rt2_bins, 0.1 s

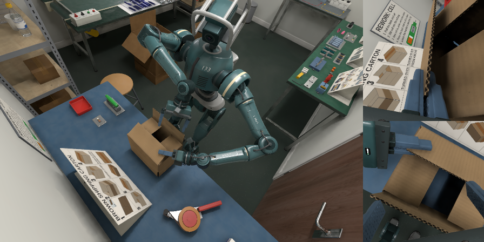R 414 158 306, 42 14 -90, 69 -70 21, 110. L 510 201 212, 53 -82 -22, -43 -4 -90, 3. Base. Camera 740 477 1019, -44 -36 -82, -75 65 11

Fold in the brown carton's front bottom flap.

0 128 128 119 128 125 131 1 128 128 128 128 128 128 255 128 128 128
